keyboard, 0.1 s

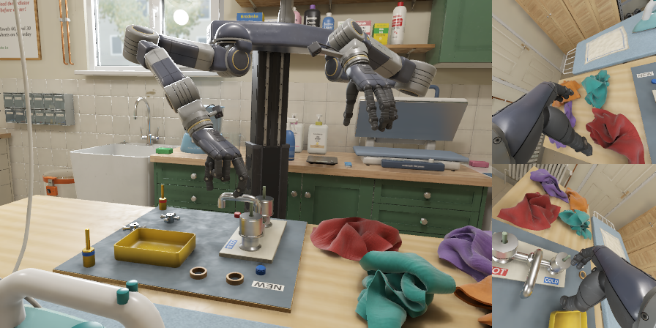R -45 197 752, 0 100 0, 84 0 -54, 64, tips 15 7 124, 24 86 125, 6 86 125, -10 40 66, -21 39 60. L 266 42 783, 0 100 0, -28 0 96, 96, tips 15 12 123, 21 -106 124, 4 -106 125, -13 -107 122, -28 -104 102. Base. Camera 352, 0 18 98, 100 -3 0

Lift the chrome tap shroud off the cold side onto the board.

R> d19 r2 s5 x1
